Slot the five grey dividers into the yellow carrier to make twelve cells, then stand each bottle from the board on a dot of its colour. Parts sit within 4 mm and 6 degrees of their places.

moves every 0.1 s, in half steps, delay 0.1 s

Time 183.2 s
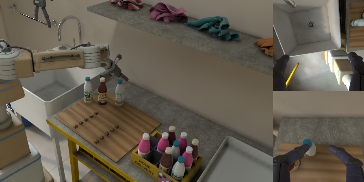C535 R494705573540575552579500438040t500471646i500528646e459629488 L373651625500600500571500430127t500575646i500426647e323576599

R489520526
R495508506
hold
hold
hold
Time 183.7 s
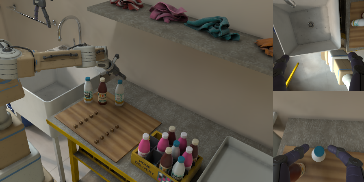C535 R492709579539574554581500441040t500471646i500528646e456632491 L373651625500600500571500430127t500575646i500426647e323576599

hold
hold
R501498494
hold
R498496495
hold
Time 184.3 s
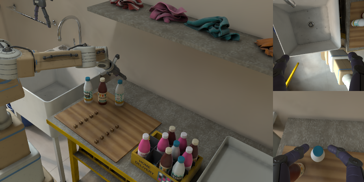C535 R492710579539574554581500441040t500471646i500528646e456632490 L373651625500600500571500430127t500575646i500426647e323576599

hold
R497510496
R497522496
R497528496
R496526498t500504500i500496500
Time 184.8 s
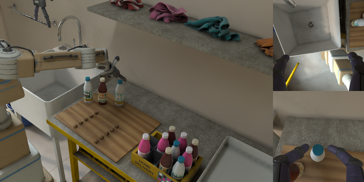C535 R492713578539574554581500441040t500471646i500528646e456634491 L373651625500600500571500430127t500575646i500426647e323576599

R496524496
R496518496i500496500
R497510496t500504500i500496500
Ri500496500
Rt500504500i500496500
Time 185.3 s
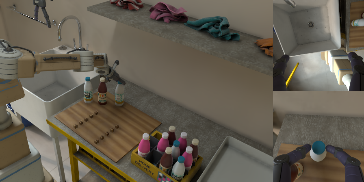C535 R492719578539574554581500441030t500477646i500523646e454638492 L373651625500600500571500430127t500575646i500426647e323576599

Rt500504500i500496500
Ri500501500
Ri500494498
Rt500510496i500482493
Rt500518492i500471487
Rt500520491i500470486
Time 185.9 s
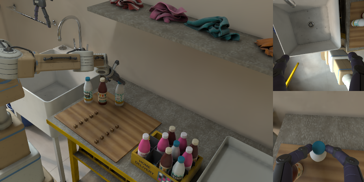C535 R492719578539574554581500441023t500480646i500520646e454638492 L373651625500600500571500430127t500575646i500426647e323576599

R497494496t500520491i500470486
R497492496
R497484496
R497472496
R499452493
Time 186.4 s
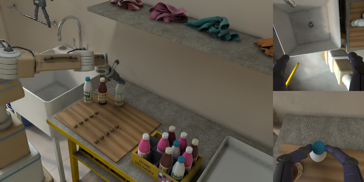C535 R492717578540574554581500441022t500481645i500519646e454638492 L373651625500600500571500430127t500575646i500426647e323576599

R503434486498502499500
R514422471498504499500
R522422457500506500500
R531430442500510500500
R539440430499512502500
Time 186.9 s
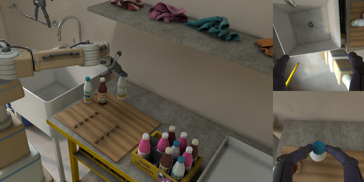C535 R496700572542574553578500438022t500481645i500519646e461626485 L373651625500600500571500430127t500575646i500426647e323576599

R547452420499514502500
R549460415500514500500
R549464415500514500500
R549464415500514500500
R549464415500514500500
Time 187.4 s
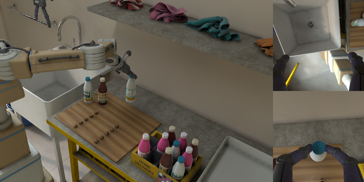C535 R510689549548574547570500428022t500481645i500519646e468618466 L373651624500600500571500430127t500575646i500426647e323576599

R550464413498516499500
R549464415498516499500
R549462415500516500500
R549464415500516500500
R548464417498514499500
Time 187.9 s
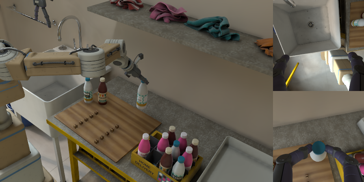C535 R525680526554574539558500419022t500481645i500519646e470614448 L373651624500600500571500430127t500575646i500426647e323576599

R548464417498514499500
R547464416500516500500
R547462414500516500500e495486470
R546464418498514499500
R540466428499512497500
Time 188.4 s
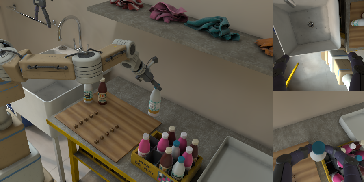C535 R539671502559575531547500412022t500481645i500519646e468611435 L373651624500600500571500430127t500575646i500426647e323576599

R535472439501512498500
R524478456500510500500
R512484472
hold
R496494498
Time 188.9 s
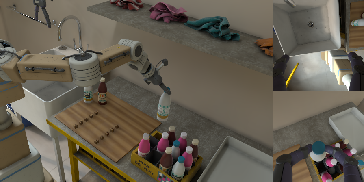C535 R547667489561575527540500408022t500481645i500519646e467610431 L373651624500600500571500430127t500575646i500426647e323576599

hold
hold
hold
hold
R493494501
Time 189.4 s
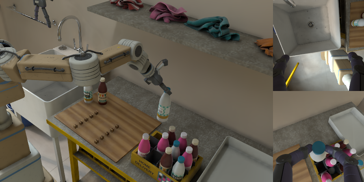C535 R547667489561575526540500408022t500481645i500519646e467610431 L373651624500600500571500430127t500575646i500426647e323576599

R492492503
hold
hold
hold
R496506500
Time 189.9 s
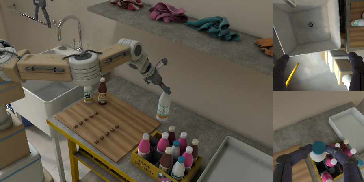C535 R547666490561575526540500408022t500481645i500519646e467610431 L373651624500600500571500430127t500575646i500426647e323576599

R496522500
R496544500
R497562501
R497576501
R496584500
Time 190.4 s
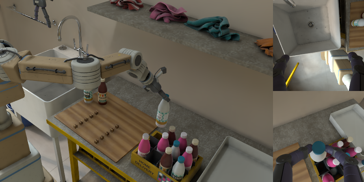C535 R547679490561575526540500408022t500481645i500519646e467614431 L373651624500600500571500430127t500575646i500426647e323576599

R496580500
R496566500
R494556499
R493550501
R496552500
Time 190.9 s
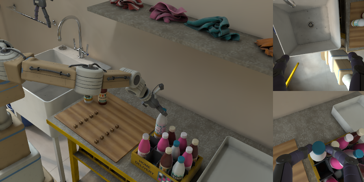C535 R547699490561575526540500408022t500481645i500519646e468623434 L373651624500600500571500430127t500575646i500426647e323576599

R496558500
R494560499
R495550497
R496536498
R496522500t500515494i500478491
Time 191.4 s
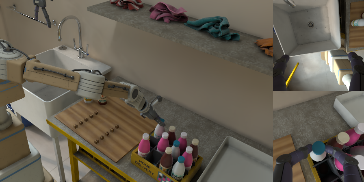C535 R547717490561575526540500408022t500481645i500519646e469633440 L373651624500600500571500430127t500575646i500426647e323576599

R496510500t500505498i500492498
R496502500t500499500i500501500
Rt500497500i500503500
Rt500495500i500505500
Rt500492500i500506500
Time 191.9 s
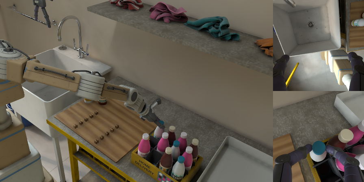C535 R547719490561574526540500408027t500478645i500522646e468634441 L373651624500600500571500430127t500575646i500426647e323576599

Rt500494501i500506501
R494490499i500503501
R494466499
R491442504
R475428523499496502500e503454490
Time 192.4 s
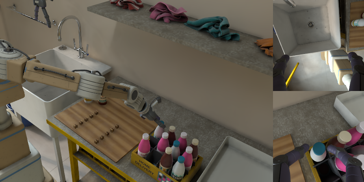C535 R547715491561574526540500408039t500472646i500528647e469632440 L373651624500600500571500430127t500575646i500426647e323576599

R455428545498490504500
R439450563498488504500
R429476574497486505500
R424488580497486505500
R422494580497486505500
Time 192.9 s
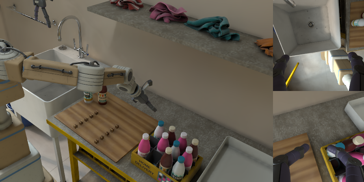C535 R533703506556577531549500413039t500472646i500528647e469623439 L373651624500600500571500430127t500575646i500426647e323576599

R422494580498486504500
R425494579498486504500
R423494578496486504500
R423494578496486504500
R425494579497486505500e495492572
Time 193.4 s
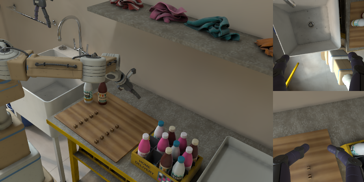C535 R512702528549580536560499420039t500472646i500528647e470622451 L373651624500600500571500430127t500575646i500426647e323576599

R425496579497488505500
R422494580496486503500
R422494580496486503500
R425494579496486504500
R425494579497486505500
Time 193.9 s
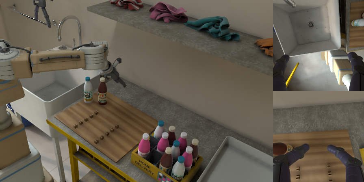C535 R490701553540583539571499429039t500472646i500528647e465621475 L373651625500600500571500430127t500575646i500426647e323576599

R422494580498486504500
R424496576496488503500
R426500577496488503500
R430506572496486503500
R448520550499490502500
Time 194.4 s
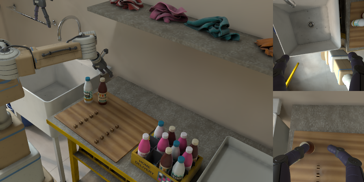C535 R471702573533585541578500438039t500472646i500528647e456622492 L373651625500600500571500430127t500575646i500426647e323576599

R469532527500494500500
R487524509
hold
hold
hold
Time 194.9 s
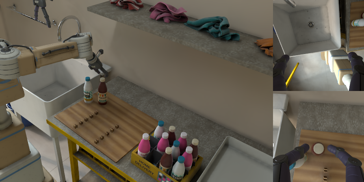C535 R465707579531586541581499441039t500472646i500528647e450626500 L373651625500600500571500430127t500575646i500426647e323576599

hold
hold
R500498496
R501498494
R501498494
hold
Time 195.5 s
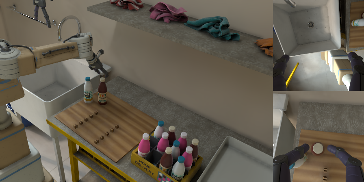C535 R466707579531586542581499441039t500472646i500528647e450626499 L373651625500600500571500430127t500575646i500426647e323576599

hold
R499510497
R499522497499500502500
R497526496
R497526496502498501500t500505500i500494500
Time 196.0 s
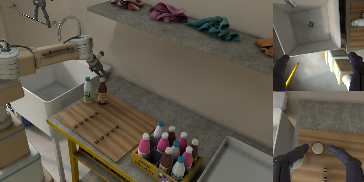C535 R466711579530586541581500441039t500472646i500528647e449627500 L373651625500600500571500430127t500575646i500426647e323576599

R499524497
R500520496t500505500i500494500
Rt500505500i500494500
Rt500505500i500494500
R499496497t500505500i500494500
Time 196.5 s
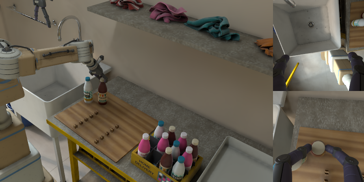C535 R466716579530586542581500442026t500478646i500521647e449631500 L373651625500600500571500430127t500575646i500426647e323576599

Rt500505498i500492497
Rt500513495i500480492
Rt500520491i500470485
R499494497t500522490i500469484
R497484496t500522490i500468484
R498472495
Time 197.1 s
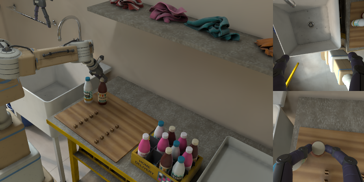C535 R466716579530586542581500442022t500480646i500519647e449631500 L373651625500600500571500430127t500575646i500426647e323576599

R503452490
R508432484500502500500
R518422469500506500500
R528424454498508499500
R540434437498510499500
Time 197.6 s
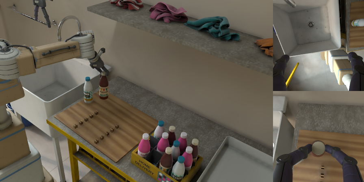C535 R469701574531586541580500439021t500480646i500519647e453623495 L373651625500600500571500430127t500575646i500426647e323576599

R550444422499512502500
R556456416499514502500
R560462412500516500500
R561468410500516500500
R562468408498516499500
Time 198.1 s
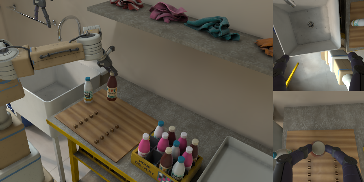C535 R484689553536586537571501430021t500481645i500519647e464614478 L373651625500600500571500430127t500575646i500426647e323576599

R560468412498516499500
R558466411500516500500
R557466412500516500500
R557468412498514499500
R560468412498516499500
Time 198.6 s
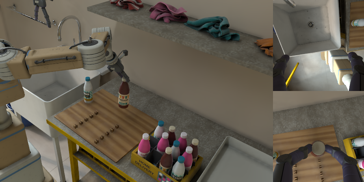C535 R501681529541586532560500420021t500481645i500519647e469610456 L373651624500600500571500430127t500575646i500426647e323576599

R556468414500516500500
R556466416500514500500e495488448
R557466412498516499500
R557466412498516499500
R557466412500516500500
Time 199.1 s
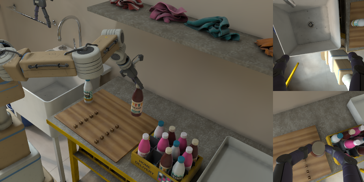C535 R518673504545586525548500412021t500481645i500519647e468608438 L373651624500600500571500430127t500575646i500426647e323576599

R556466416500516500500
R556466416498514499500
R547470428499512497500
R538476438499512497500
R526480457498508499500
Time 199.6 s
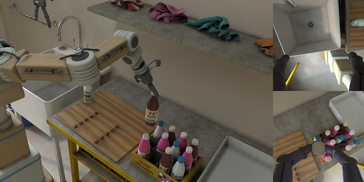C535 R534666482548586519537500407021t500481645i500519647e466608429 L373651624500600500571500430127t500575646i500426647e323576599

R514486476498506499500
R503490490
R497492496
hold
hold
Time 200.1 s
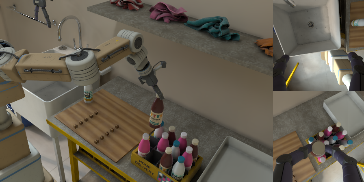C535 R538664477548586517533500406021t500481646i500519647e466607428 L373651624500600500571500430127t500575646i500426647e323576599

hold
hold
R495494502
R492494503
R492494503
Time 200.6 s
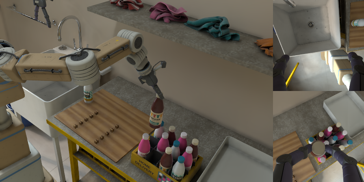C535 R538664477548586516533499406021t500481646i500519647e466607428 L373651624500600500571500430127t500575646i500426647e323576599

hold
hold
R496506500
R496520500
R496542500
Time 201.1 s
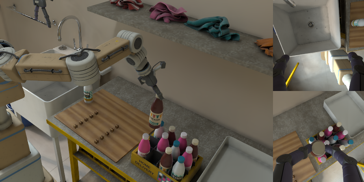C535 R537666477548586516533499406021t500481645i500519647e466608428 L373651624500600500571500430127t500575646i500426647e323576599

R496562500
R496578500
R496584500
R493578501
R493568501e504524509
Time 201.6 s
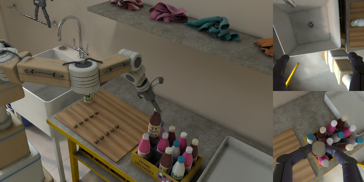C535 R538686478548586516533499406021t500481646i500519647e466615427 L373651624500600500571500430127t500575646i500426647e323576599

R496556500e502516510
R496550498
R496552500
R496558500
R496558500
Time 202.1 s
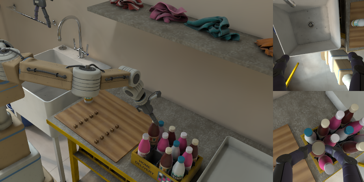C535 R538706478548586516533499406021t500481645i500519647e467622430 L373651624500600500571500430127t500575646i500426647e323576599

R494552499
R494536499
R496522500t500516494i500475489
R496510498t500506498i500491497
R496504500t500499500i500501500
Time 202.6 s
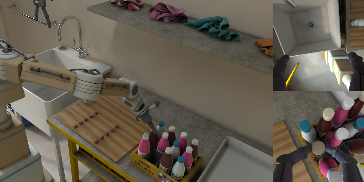C535 R537716478548586516533499406022t500480646i500519647e468627433 L373651624500600500571500430127t500575646i500426647e323576599

Rt500497500i500503500
Rt500495500i500505500
Rt500491500i500509500
Rt500494500
Ri500504500
